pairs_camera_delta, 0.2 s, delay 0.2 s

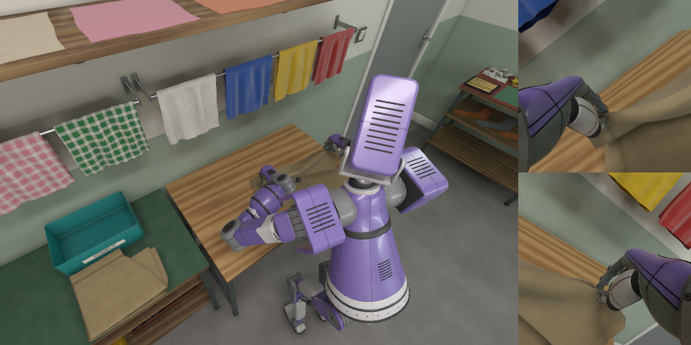R 362 -121 1326, -19 39 90, -45 -85 27, 0, tips 18 45 122, 24 60 126, 3 56 125, -13 51 122. L 39 30 1264, -18 39 90, 45 85 -28, 0, tips 12 -48 121, 21 -59 126, 2 -59 126, -13 -51 122. Base. Camera 1052, 2 -66 -75

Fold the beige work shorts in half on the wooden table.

R: position x=+16 y=+42 z=+6 rotation rx=+1.9 ry=-0.5 rz=+0.7 thumb thumb_x=+3 thumb_y=+30 thumb_z=-18 index index_x=-5 index_y=-25 index_z=-11 middle middle_x=+2 middle_y=-11 middle_z=-6 ring ring_x=+0 ring_y=+0 ring_z=+0 | L: position x=+7 y=+18 z=+2 rotation rx=+2.2 ry=-1.1 rz=+0.7 thumb thumb_x=+9 thumb_y=-28 thumb_z=-17 index index_x=-1 index_y=+24 index_z=-11 middle middle_x=+3 middle_y=+14 middle_z=-7 ring ring_x=+0 ring_y=+0 ring_z=+0 | base forward=+0 left=+0 turn_left=+0.0
